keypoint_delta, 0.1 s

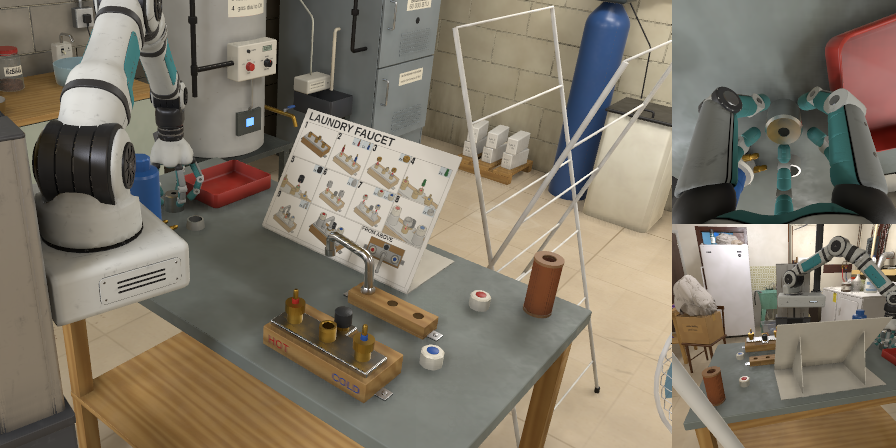R -352 722 1533, 0 100 0, 92 0 -38, 64, tips 0 -40 147, 38 -12 147, 24 32 147, -23 32 146, -38 -13 147. Base. Camera 1609, 3 45 89, 100 -6 0

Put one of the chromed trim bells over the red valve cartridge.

R500500500508500497492500503t500505500i495502500m497496500r503496500l506502500 B500500500
